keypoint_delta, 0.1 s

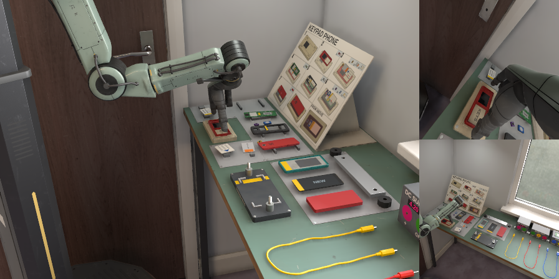R 5 621 1376, 0 100 0, -23 0 97, 80, tips 20 -11 148, 20 124 149, 8 52 89, -13 48 79. Camera 667, -2 45 89, 100 4 0

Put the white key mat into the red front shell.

R500495480505501512505500490t500509501i499493501m500500500r500500500
